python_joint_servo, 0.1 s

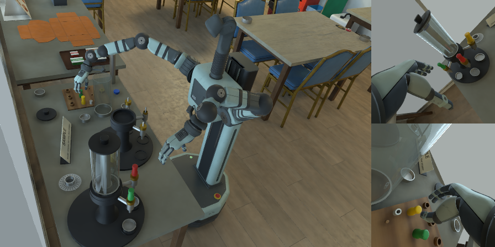R joints 118 43 13 55 -5 -43 -64, 619 -437 848, 0 1 -100, 87 50 0, 34, tips 13 16 105, 20 63 105, 5 63 105, -8 34 56. L joints 169 41 27 80 64 -34 -58, 502 399 1140, 0 -1 -100, -100 -6 0, 81, tips 13 10 103, 18 -89 104, 3 -89 105, -11 -90 102. Torso joints 624. Base. Camera 918 996 1939, -45 -60 -66, -87 47 16
right.servo_j([2.053, 0.750, 0.235, 0.961, -0.082, -0.747, -1.123])
right.gripper.move(0.034)
right.move_thumb(0.013, 0.016, 0.105)
right.move_index(0.020, 0.063, 0.105)
right.move_middle(0.005, 0.063, 0.105)
right.move_ring(-0.008, 0.034, 0.056)
left.servo_j([2.944, 0.718, 0.467, 1.388, 1.117, -0.591, -1.014])
left.gripper.move(0.081)
left.move_thumb(0.013, 0.010, 0.103)
left.move_index(0.018, -0.089, 0.104)
left.move_middle(0.003, -0.089, 0.105)
left.move_ring(-0.011, -0.090, 0.102)
torso.move(0.624)
base.move(0.000, 0.000, 0.000)

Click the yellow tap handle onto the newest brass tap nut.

right.servo_j([1.989, 0.758, 0.258, 0.945, -0.114, -0.717, -1.128])
right.move_middle(0.005, 0.062, 0.105)
left.servo_j([2.945, 0.719, 0.467, 1.389, 1.117, -0.590, -1.015])
